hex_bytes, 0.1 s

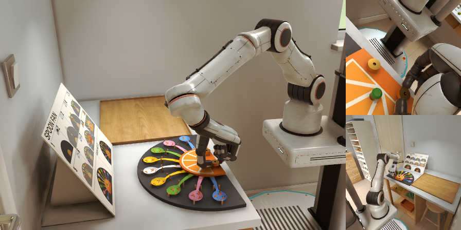R 125 597 973, -1 100 0, 88 1 48, 10, tips 25 44 154, 25 88 156, 9 62 94, -14 57 84, -31 58 75. Base. Camera 627, -1 39 92, 100 2 0

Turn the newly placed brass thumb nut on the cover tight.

8058037FA8037F3573EB9800800800800800800800800800800800800800800800800800800
